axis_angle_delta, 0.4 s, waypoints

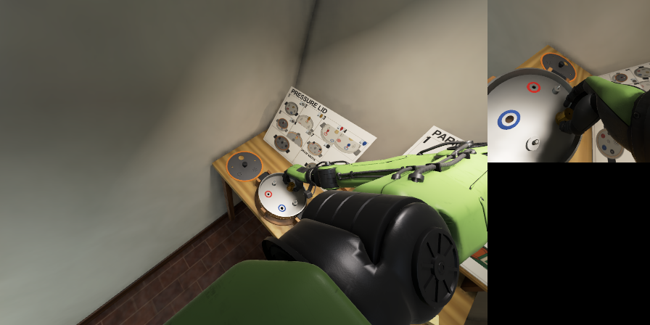R 293 -435 75, 0 0 -100, 100 -6 0, 30, tips 15 24 125, 24 69 125, 6 69 126, -10 40 66. Base. Head -37 54. Camera 109 -45 772, 46 -35 -81, -61 -80 0

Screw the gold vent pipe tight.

position: -0.1 0.0 0.2; rotation: 0.02 -0.03 1.00 9.3; gripper: 3.1; thumb: 0.0 0.0 0.0; index: 0.0 -0.1 0.0; middle: 0.0 0.0 0.0; ring: 0.0 0.0 0.0
base: 0.0 0.0 0.0
